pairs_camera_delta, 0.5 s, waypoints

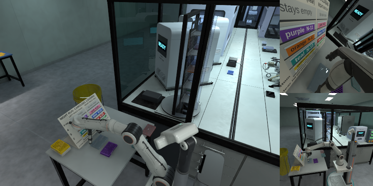R -355 347 1373, 8 85 53, 44 -50 74, 136, tips 22 -14 176, 34 145 178, 9 147 178, -14 57 94, -30 56 84. Base. Camera 1094, -1 -85 -53

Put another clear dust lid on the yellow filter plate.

position x=-10 y=+15 z=+6 rotation rx=-0.5 ry=+1.1 rz=+1.2 thumb thumb_x=+0 thumb_y=+1 thumb_z=+0 index index_x=+0 index_y=+2 index_z=-1 middle middle_x=+0 middle_y=+0 middle_z=+0 ring ring_x=+0 ring_y=+0 ring_z=+0 little little_x=+0 little_y=+0 little_z=+0 | base forward=+0 left=+0 turn_left=+0.0
